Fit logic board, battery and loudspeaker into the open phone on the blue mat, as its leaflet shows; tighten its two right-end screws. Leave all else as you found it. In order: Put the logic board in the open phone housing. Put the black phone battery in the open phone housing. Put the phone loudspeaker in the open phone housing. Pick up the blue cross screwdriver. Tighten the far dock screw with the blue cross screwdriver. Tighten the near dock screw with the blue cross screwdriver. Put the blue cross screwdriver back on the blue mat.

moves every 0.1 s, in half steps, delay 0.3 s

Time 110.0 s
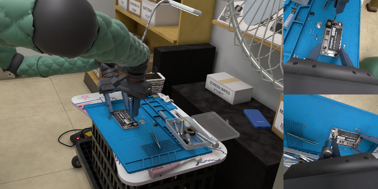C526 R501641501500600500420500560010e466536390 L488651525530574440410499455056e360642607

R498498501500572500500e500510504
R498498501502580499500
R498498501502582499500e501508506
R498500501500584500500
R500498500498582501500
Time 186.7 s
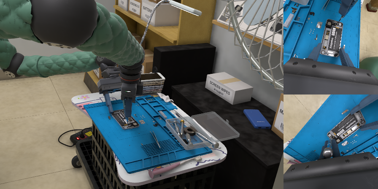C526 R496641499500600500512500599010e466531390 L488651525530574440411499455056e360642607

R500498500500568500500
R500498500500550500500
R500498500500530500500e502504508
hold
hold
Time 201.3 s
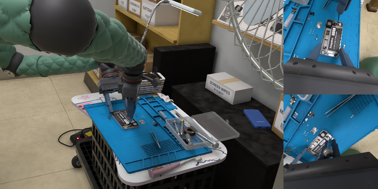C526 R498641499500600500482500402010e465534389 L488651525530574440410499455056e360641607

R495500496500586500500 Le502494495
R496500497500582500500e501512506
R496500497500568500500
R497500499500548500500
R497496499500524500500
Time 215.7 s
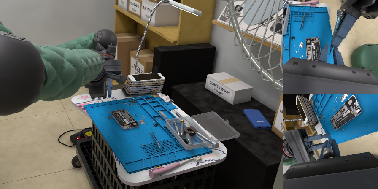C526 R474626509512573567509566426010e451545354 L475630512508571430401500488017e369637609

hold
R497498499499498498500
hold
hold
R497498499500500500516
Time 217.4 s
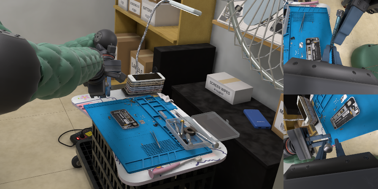C526 R474623507512573567509566426026e450543353 L475630512508571430401500489008e369637609

R488466440487502498500e477456462 L497502506514498497500
R487486430477504494515e481458469 L495506512529496496500
R486506419467504493500 L491510521549492494500
R486524410457506491514 L489514531562490494500
R486534401449508489500e500468504 L488516536571490493500
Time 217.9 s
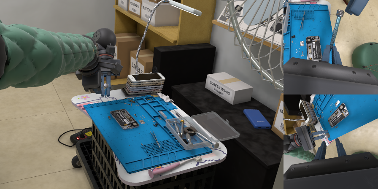C526 R471613493514577562509561422040e443534341 L475630513510576435401502488008e370636610

R485538404446508488511e508470511 L481524537566492501500
R488532414451508490500e511478517 L477534537551494511500
R490526430461506491503e512484518 L476546531535496518500
R492516455474504494500 L477552524519496522500
R494508476485502497500 L482550517508498519500
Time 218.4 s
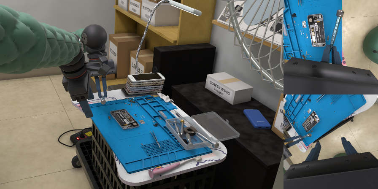C526 R467621468525594525508524403067e440525337 L471636522515598487402513485008e381626615

R497502490 L489544508502500512500
L493536504501500506500
L496526502
L498518501
L498512501
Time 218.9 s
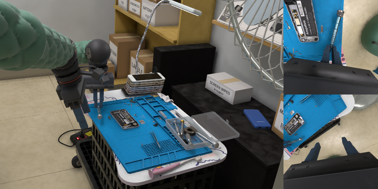C526 R466624459528595509506508400070e441522339 L467650526500600500401500484008e383626614

L500506500
L500502500
L498500501500500500513
L498498501
hold
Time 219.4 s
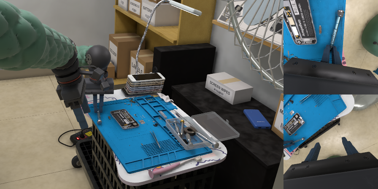C526 R466624459528595509506507400070e441522339 L467654526500600500401500484008e381627614

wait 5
R499498503
R497498504
hold
hold
hold
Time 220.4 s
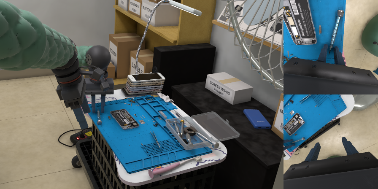C526 R466624459528595509506507400070e441522339 L467654527500600500401500484021e381627614

L498492501
L498486501
L496476509500500496500
L493468517501500493504
L488458533501500488500e486480537
L483450545499500482513
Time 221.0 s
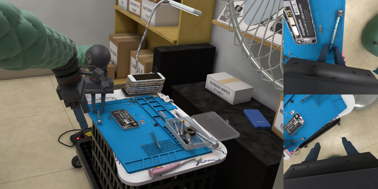C526 R466624459528595509506507400070e442522339 L467653527500600500401500484021e381627614

L478446560500500479500
L475448568503500480518
L473450571502500483500
L472452570501498486512e452460562
L472454570503498489500e453456561
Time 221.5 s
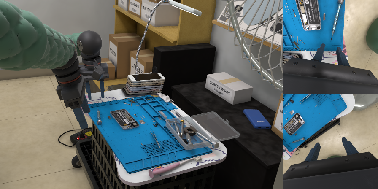C526 R466624459528595509506507400070e442522339 L464642536513599500402513484038e375622625

L473456564504500491500
L477462555503500494500
L480468547502500495500
L486476533503500496500
L490484519501500497503
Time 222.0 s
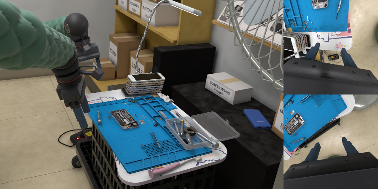C526 R466624459528595509506507400070e442522339 L457630555526597503405526484068e361611642

L496492509
hold
hold
hold
hold
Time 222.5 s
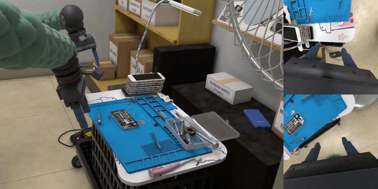C526 R466624459528596509506507400070e442522339 L454625563529596504406529484068e354605649

hold
hold
hold
hold
hold
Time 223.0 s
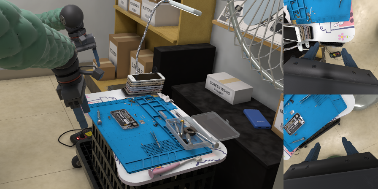C526 R466624460528596509506507400070e442522339 L453625563529596504406529484071e354605649

hold
hold
hold
hold
hold
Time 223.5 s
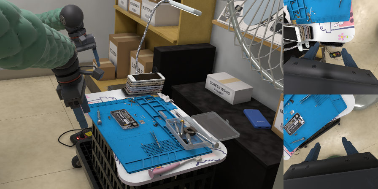C526 R466624460528596509506507400070e442522339 L454625563529596504406529484071e354605649

done
